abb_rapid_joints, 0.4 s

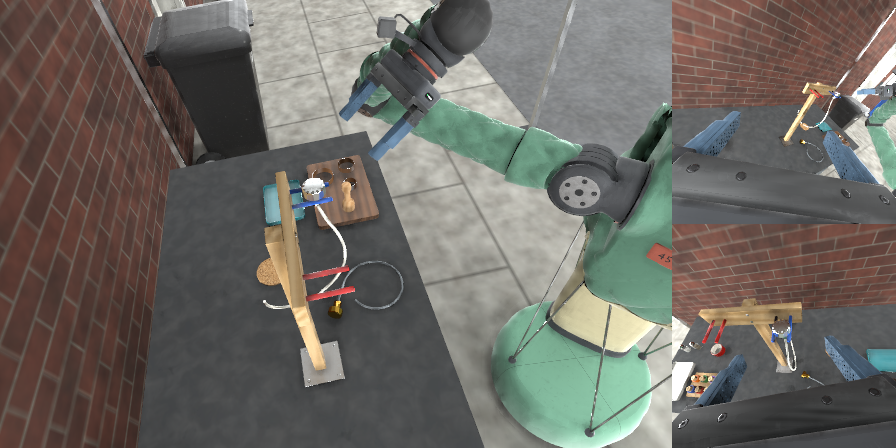R joints 15 94 44 128 -101 112 57, 449 -575 1368, 67 -42 -61, -54 -84 0, 104. L joints 80 22 -31 94 -78 72 -4, 786 -10 1385, 12 -96 -25, -97 -17 16, 110. Torso joints 542. Camera 889 -270 1787, -48 -43 -77, -57 82 -10
T_ROB_R: MoveAbsJ [14.9,94.1,44.0,127.8,-101.0,112.2,56.8], vmax, fine, tool0;
T_ROB_R: g_MoveTo 103.9;
T_ROB_L: MoveAbsJ [80.1,22.3,-31.0,93.6,-78.2,71.6,-4.1], vmax, fine, tool0;
T_ROB_L: g_MoveTo 110.0;
Set_torso [542.5];

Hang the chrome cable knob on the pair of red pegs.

T_ROB_R: MoveAbsJ [11.8,90.7,40.0,126.6,-107.8,107.0,54.2], vmax, fine, tool0;
T_ROB_R: g_MoveTo 63.0;
